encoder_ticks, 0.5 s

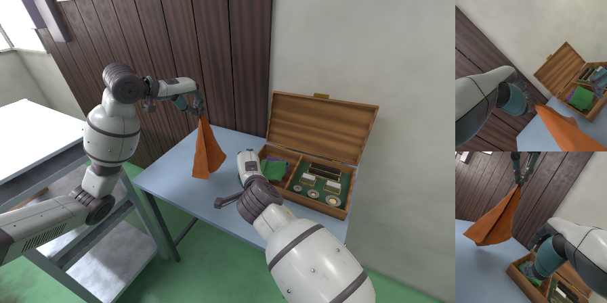R joints 78 49 -63 118 21 -42 52, 759 -45 1042, 48 31 -82, 72 40 57, 44, tips 21 26 153, 30 90 154, 6 90 154. L joints 72 21 -15 116 28 -92 7, 790 154 1221, 43 -2 -90, -85 34 -41, 0, tips 19 -55 152, 30 -66 155, 5 -57 153. Torso joints 476. Base. Camera 289 -304 1554, 65 45 -61, 52 -85 -8
2932,2601,1336,3395,2290,1571,2644,44,21,26,153,30,90,154,6,90,154,2863,2285,1879,3364,2368,997,2129,0,19,-55,152,30,-66,155,5,-57,153,476,0,0,2048

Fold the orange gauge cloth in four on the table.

2932,2601,1336,3395,2290,1571,2644,44,22,25,153,30,90,154,6,90,154,2863,2285,1879,3364,2368,997,2129,0,26,-87,136,29,-41,143,7,-50,148,476,0,0,2048
